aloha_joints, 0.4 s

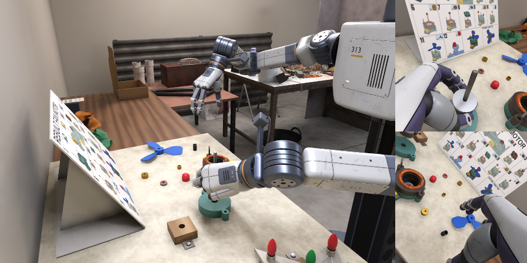R joints 50 65 -39 117 67 -74 23, 529 -283 161, 0 0 -100, 94 34 1, 96, tips 16 -11 123, 24 104 125, 6 105 126, -10 40 66, -22 39 60. L joints 59 28 -57 68 96 -48 14, 672 47 85, -24 -69 -69, -94 33 0, 36, tips 14 -21 124, 24 -72 125, 6 -73 125, -10 -42 56, -22 -41 51. Torso joints 665. Base. Camera 942 578 462, -36 -85 -38, -92 40 -2
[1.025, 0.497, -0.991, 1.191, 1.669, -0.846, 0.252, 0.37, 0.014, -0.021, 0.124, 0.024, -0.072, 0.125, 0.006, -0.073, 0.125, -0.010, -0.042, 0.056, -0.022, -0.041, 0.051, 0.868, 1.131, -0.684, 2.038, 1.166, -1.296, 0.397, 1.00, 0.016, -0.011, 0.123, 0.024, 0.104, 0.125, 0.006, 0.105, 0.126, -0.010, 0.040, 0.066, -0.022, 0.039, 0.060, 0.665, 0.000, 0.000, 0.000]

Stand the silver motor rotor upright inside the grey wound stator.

[1.006, 0.488, -0.988, 1.174, 1.668, -0.833, 0.226, 0.22, 0.018, -0.055, 0.112, 0.022, -0.054, 0.120, 0.006, -0.054, 0.119, -0.011, -0.042, 0.057, -0.022, -0.041, 0.051, 0.867, 1.132, -0.683, 2.039, 1.166, -1.296, 0.398, 1.00, 0.016, -0.011, 0.124, 0.024, 0.103, 0.125, 0.006, 0.105, 0.126, -0.010, 0.040, 0.066, -0.021, 0.039, 0.059, 0.665, 0.000, 0.000, 0.000]
